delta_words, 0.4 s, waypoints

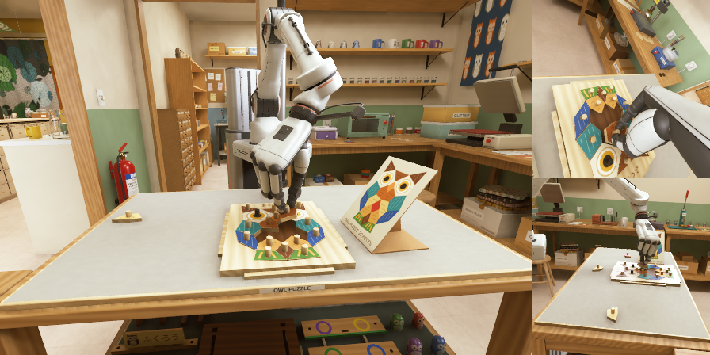R 41 219 539, 3 98 19, -76 15 -64, 1, tips 22 49 177, 23 78 179, 9 63 91, -14 60 82, -31 58 74. Base. Camera 1119, 0 27 96, 100 1 0

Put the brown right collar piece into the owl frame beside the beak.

R left 2 down 6 near 1 tipleft 1 close 1t501508498i501492497m500500500r500500500l501500501 B500500500
